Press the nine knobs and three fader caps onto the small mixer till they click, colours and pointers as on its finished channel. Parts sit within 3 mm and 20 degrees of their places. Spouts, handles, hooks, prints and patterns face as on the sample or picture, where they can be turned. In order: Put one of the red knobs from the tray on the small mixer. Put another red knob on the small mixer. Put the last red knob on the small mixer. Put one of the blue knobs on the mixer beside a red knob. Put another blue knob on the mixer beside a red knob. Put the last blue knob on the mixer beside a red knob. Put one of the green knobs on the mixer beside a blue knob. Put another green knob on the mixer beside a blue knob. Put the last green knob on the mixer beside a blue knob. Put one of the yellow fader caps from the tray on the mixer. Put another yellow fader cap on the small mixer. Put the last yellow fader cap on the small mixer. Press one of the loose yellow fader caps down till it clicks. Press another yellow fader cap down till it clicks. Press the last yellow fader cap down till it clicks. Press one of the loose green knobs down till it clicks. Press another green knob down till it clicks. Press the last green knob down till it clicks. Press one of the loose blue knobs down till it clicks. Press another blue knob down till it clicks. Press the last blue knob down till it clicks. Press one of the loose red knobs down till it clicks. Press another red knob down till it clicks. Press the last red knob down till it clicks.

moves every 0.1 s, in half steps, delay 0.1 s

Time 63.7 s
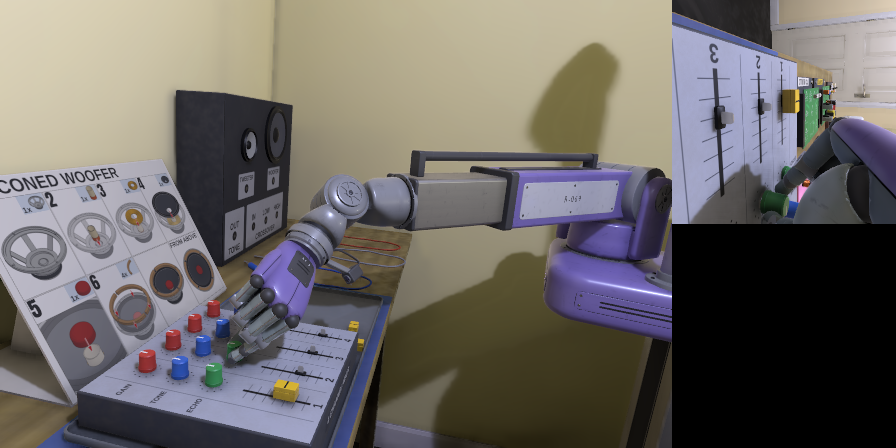C512 R481564370431572489517501401000t515534622i516565623m507533570r492528566l484532556e531524414

R501492502t500495500i500505500m500500501l500499501
R501482502t501490500i500508500m500502505r500500503l499499507
R501454504t500492500m500501510r499502509l499500505
R500434515500502500500t500495500m500500509l499501509
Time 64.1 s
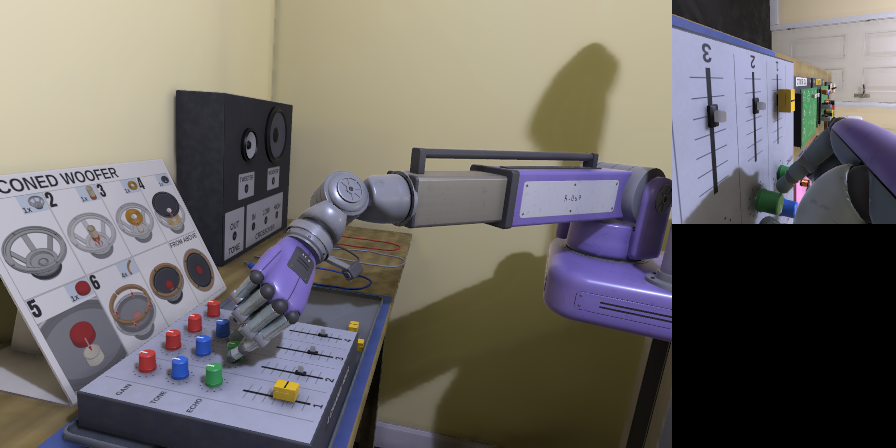C512 R481560370431572489517501401012t515526622i516571623m507534575r493529570l483531561e531521414

R500446548500508500500i500501500m499502509l500500504
R498474583501514502500i500499500m499502507r499501504l500501506
R497496602501518502500i499498500m500501504r499501503l500501505
R497504604501518502500m500501503l500501502
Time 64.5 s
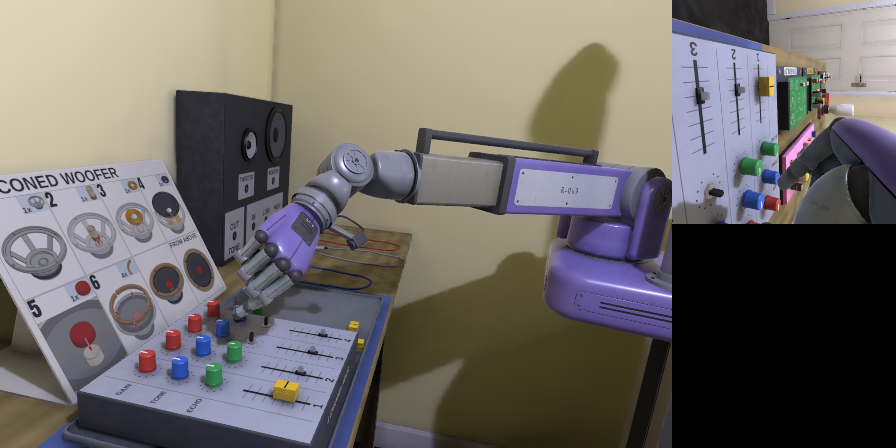C512 R480553384430571495509502400014t515525622i515572623m506535585r491531577l482532568e533515424

R497512604501520502500l500501502
R498516606501520502500l500500502
R497524604501520502500l500500502
R498530600501518502500
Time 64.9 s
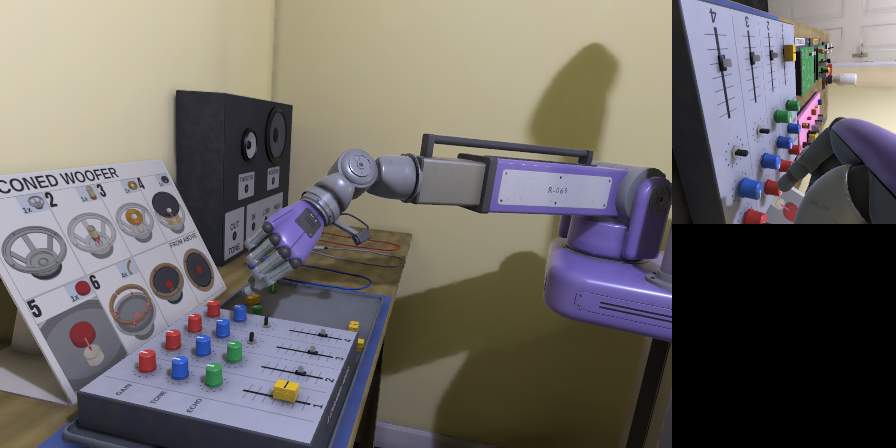C512 R479557405429571504495501400014t515525622i515571623m506536586r491531578l482532570e538519439

R497542596501518502500
R498550585501516502500
R498552563502512501500
R499544535
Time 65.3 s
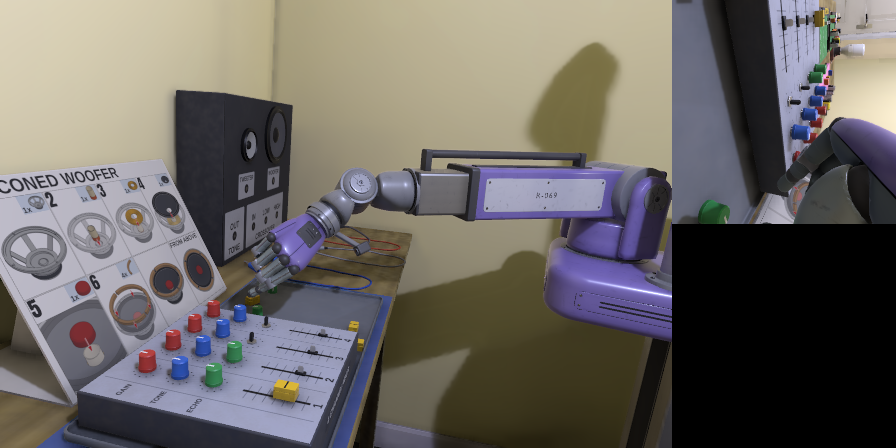C512 R479566422429570512485501401014t515525622i515571623m506536586r491531578l482532570e540527450

R502528514
R502514506500502500500
hold
hold
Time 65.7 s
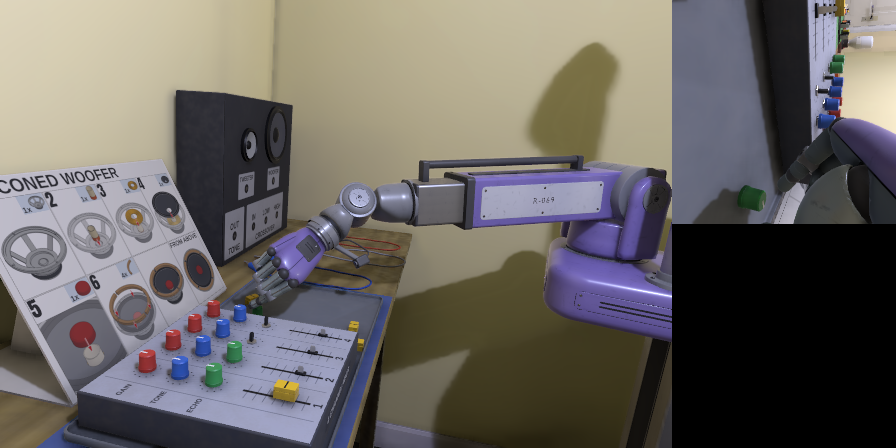C512 R479571424429570513483502401014t515525622i515571623m506536586r491531578l482532570e541530451

hold
R502510501t500503500i500499500
R502522501t500506500i500496500
R502526499t500509500i501493500
R500520500t500506500i501491499
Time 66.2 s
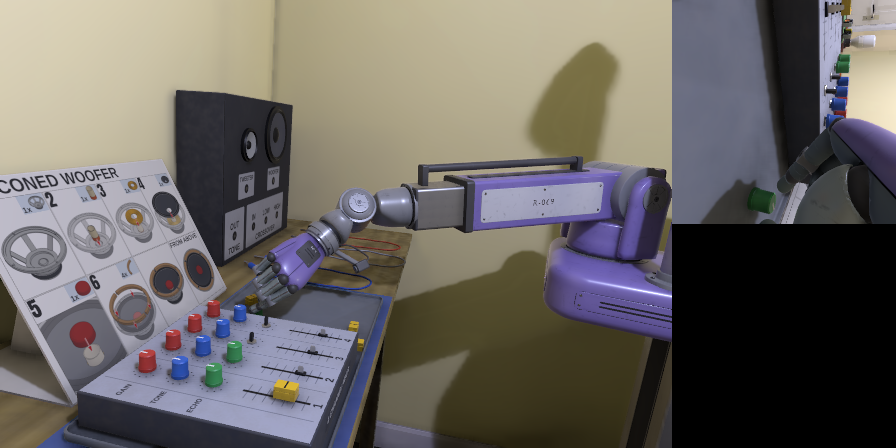C512 R479574424429569513483502401007t515530622i515567623m506536586r491531578l482532570e541533451

R501510502i501492499
Ri500501500
R502500501t501506498i500498500m500500499
Rt502514495i502490498m500498496r501499496l501500497
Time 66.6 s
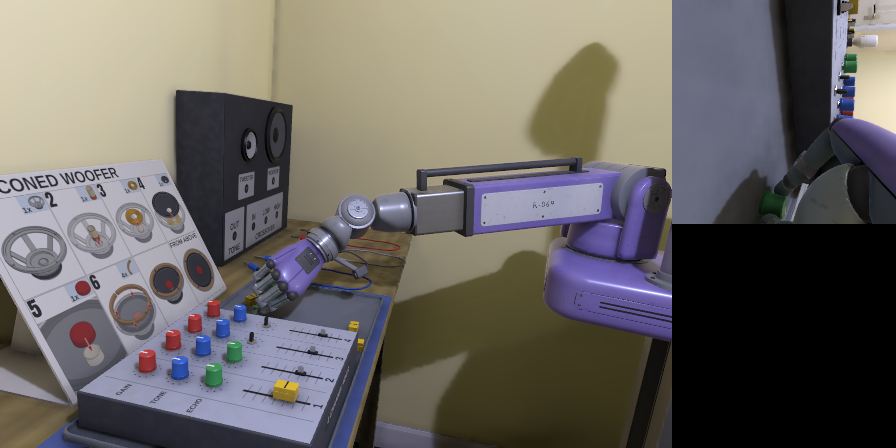C512 R479576424429569513483502401002t515533622i515564622m506536586r491531578l482532570e540535451

Rt503518492i503482495l502499496
Rt502515494m500498496r500499496
R501492502t502517494i503480494m500498496r500499496l501499496
R502484499m500499496r500499496l501499496
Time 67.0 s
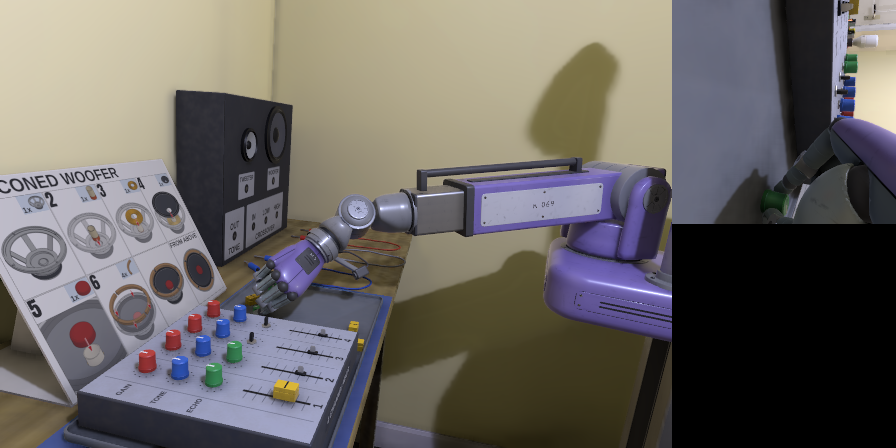C512 R479576424429570513483502401000t515536621i516562622m506534581r492530574l483531565e540534451

R502460493m500499496r500499496l501499496
R504436478m500499496r500499496l501500496
R507426450498498501500m501499496r500499496
R511430420m501499496r500499496l500500498
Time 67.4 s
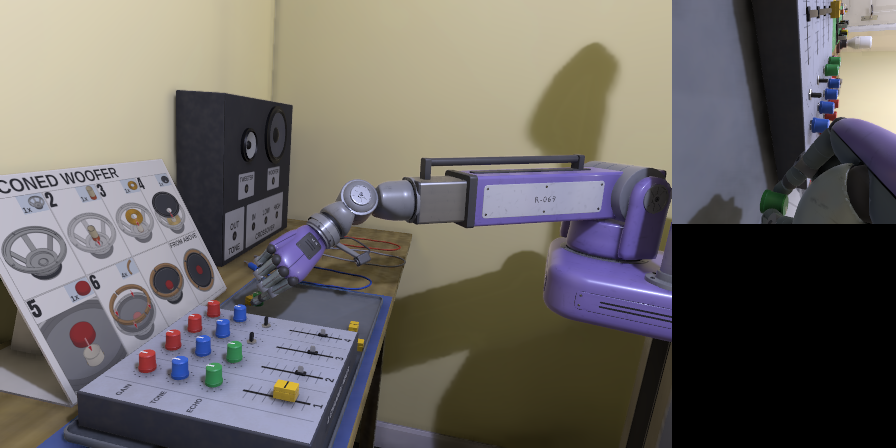C512 R479565419429570513484502401000t515536621i516562622m507532576r492529570l484530560e541526447

R512446399498498501500m500499496r500499496l500500498
R515462388496498501500
R516480384m500500497r500500496l500501499
R517492388496498501500
